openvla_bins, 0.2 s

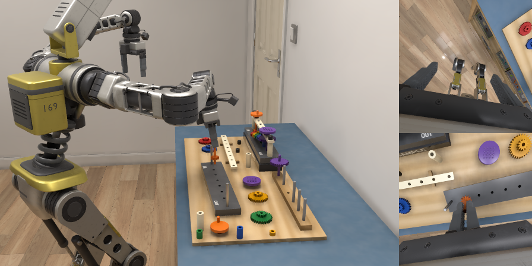R 49 32 1364, 18 92 34, 11 32 -94, 6. L -262 -245 1684, 1 94 33, 70 22 -67, 110. Base. Camera 610, -1 -94 -33

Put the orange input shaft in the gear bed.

127 133 131 128 128 128 1 128 128 128 128 128 128 255 128 128 128
